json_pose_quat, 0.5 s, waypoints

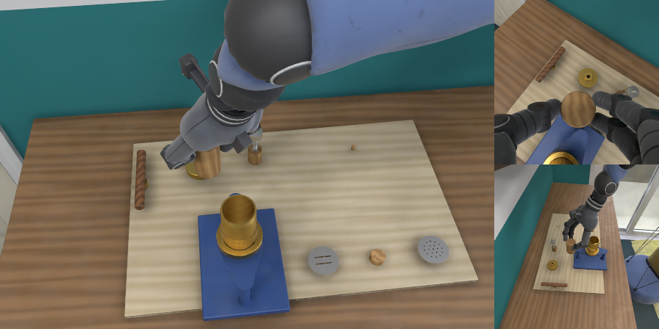R 850 -53 994, 45 6 -89, 16 -99 1, 36, tips 0 -30 177, 15 29 178, -15 29 178. Camera 424 88 1551, 53 -26 -81, -46 -89 -1
{"arm": {"position": [0.850, -0.053, 0.994], "rotation": [0.013, -0.970, -0.078, -0.231], "gripper": 0.036, "thumb": [0.000, -0.030, 0.177], "index": [0.015, 0.029, 0.178], "middle": [-0.015, 0.029, 0.178]}}

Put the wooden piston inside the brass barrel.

{"arm": {"position": [0.761, -0.050, 1.055], "rotation": [0.023, -0.967, -0.129, -0.220], "gripper": 0.022, "thumb": [0.000, -0.025, 0.175], "index": [0.015, 0.025, 0.177], "middle": [-0.015, 0.025, 0.177]}}
